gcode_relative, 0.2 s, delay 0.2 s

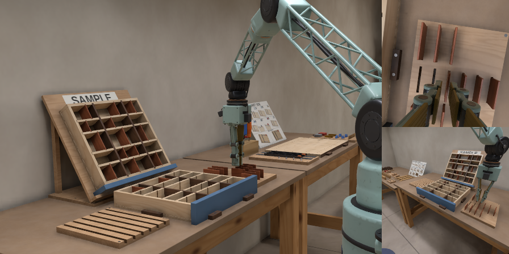R 775 -569 93, 1 1 -100, 3 -100 -1, 16. Camera -177 1108 477, 58 -81 -12, -82 -58 -2

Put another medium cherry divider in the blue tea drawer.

G91 G1 X0.0 Y-0.1 Z0.0
